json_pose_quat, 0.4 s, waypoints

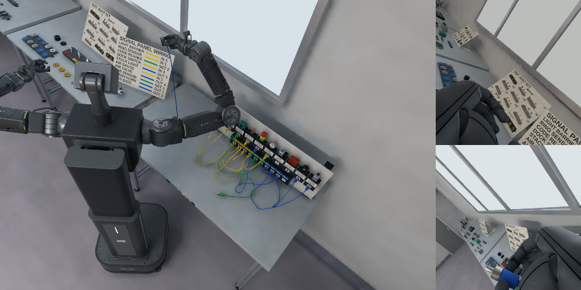R 417 -177 660, 2 98 -19, 99 -5 -15, 4, tips 16 25 91, 15 46 93, 5 38 53, -8 36 47, -18 35 43. L 506 400 389, 56 -79 -26, -82 -58 0, 14, tips 14 -21 91, 14 -58 91, 5 -37 62, -8 -33 56, -18 -33 50. Base. Camera -675 -328 1390, 60 -10 -79, 0 -99 13
{"right": {"position": [0.417, -0.177, 0.660], "rotation": [0.477, -0.592, -0.495, -0.419], "gripper": 0.004, "thumb": [0.016, 0.025, 0.091], "index": [0.015, 0.046, 0.093], "middle": [0.005, 0.038, 0.053], "ring": [-0.008, 0.036, 0.047], "little": [-0.018, 0.035, 0.043]}, "left": {"position": [0.506, 0.400, 0.389], "rotation": [0.280, 0.704, -0.366, 0.540], "gripper": 0.014, "thumb": [0.014, -0.021, 0.091], "index": [0.014, -0.058, 0.091], "middle": [0.005, -0.037, 0.062], "ring": [-0.008, -0.033, 0.056], "little": [-0.018, -0.033, 0.050]}, "base": [0.000, 0.000, 0.000]}

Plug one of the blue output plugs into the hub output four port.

{"right": {"position": [0.423, -0.162, 0.660], "rotation": [0.478, -0.591, -0.498, -0.418], "gripper": 0.000, "thumb": [0.017, 0.031, 0.089], "index": [0.017, 0.038, 0.089], "middle": [0.005, 0.038, 0.052], "ring": [-0.009, 0.036, 0.047], "little": [-0.018, 0.034, 0.043]}, "left": {"position": [0.507, 0.401, 0.389], "rotation": [0.280, 0.707, -0.365, 0.538], "index": [0.014, -0.060, 0.091], "little": [-0.018, -0.033, 0.049]}, "base": [-0.001, -0.003, -0.020]}
